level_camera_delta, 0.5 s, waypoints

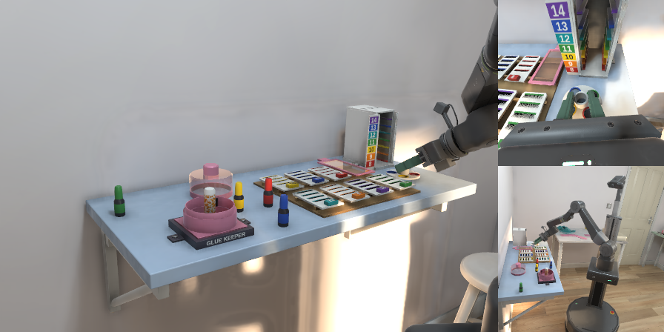R 388 306 1091, -58 56 59, 71 1 70, 26. Camera 333, 0 27 96, 100 -1 0

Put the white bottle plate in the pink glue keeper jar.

R464441472500492500474
